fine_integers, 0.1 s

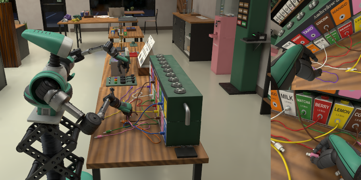R 482 121 23, 5 47 -88, 100 0 5, 2, tips 16 35 124, 16 60 125, 7 44 71, -10 41 63, -22 40 57. L 471 331 263, 0 0 -100, -98 -18 0, 13, tips 15 -27 124, 15 -67 126, 6 -44 74, -10 -40 66, -21 -39 60. Base. Camera 452 -1653 875, 5 93 -36, 100 -6 -2
48152,12078,2332,-19543,-19761,-5494,248,1560,3453,12392,1605,6006,12464,661,4396,7097,-1026,4053,6301,-2188,3983,5702,47093,33052,26299,-24124,20121,-35,1315,1524,-2714,12427,1545,-6695,12569,630,-4361,7409,-992,-4045,6606,-2137,-3920,5983,0,0,0

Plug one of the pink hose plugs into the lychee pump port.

48196,11989,2043,-19778,-19566,-5543,1558,1511,2614,12449,1456,6854,12560,611,4397,7391,-1031,4112,6421,-2171,3996,5818,47101,33053,26294,-24127,20124,-30,1344,1535,-2661,12421,1525,-6705,12537,625,-4371,7409,-1000,-4082,6598,-2123,-3938,5974,7,-5,-4
